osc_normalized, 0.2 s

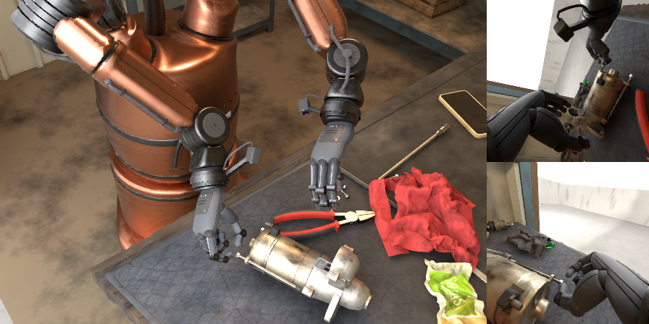R 628 -252 51, 60 22 -77, 34 -94 -1, 6, tips 15 26 91, 15 53 91, 5 36 62, -8 34 55. L 682 -98 140, 44 -10 -89, -32 91 -26, 58, tips 12 -4 104, 18 -75 105, 3 -75 105, -10 -75 102. Camera 1033 -567 750, -56 46 -69, 63 78 0

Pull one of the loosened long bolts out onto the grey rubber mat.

[0.049, 0.022, -0.046, 0.000, 0.000, 0.000, 0.83, 0.000, 0.000, 0.000, 0.000, 0.000, 0.000, 0.000, 0.000, 0.000, 0.000, 0.000, 0.000, 0.000, 0.000, 0.000, 0.000, 0.000, 0.000, -0.45, 0.000, 0.000, 0.000, 0.000, 0.000, 0.000, 0.000, 0.000, 0.000, 0.000, 0.000, 0.000]
